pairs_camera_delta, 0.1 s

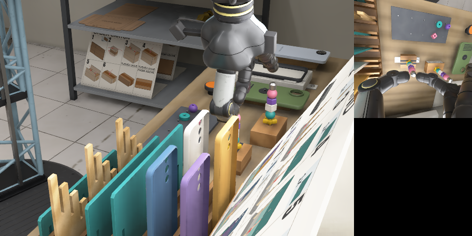R 98 -18 930, 8 77 63, 39 -61 70, 13, tips 0 -20 158, 30 124 157, 0 17 160, -30 122 159. Camera 531, 0 -89 -47

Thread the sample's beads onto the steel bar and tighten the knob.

position x=+1 y=+0 z=+1 rotation rx=+0.0 ry=-18.4 rz=-9.6 grip=+1 thumb thumb_x=+0 thumb_y=+0 thumb_z=+0 index index_x=+0 index_y=+1 index_z=+0 middle middle_x=+0 middle_y=+0 middle_z=+0 ring ring_x=+0 ring_y=+3 ring_z=-2
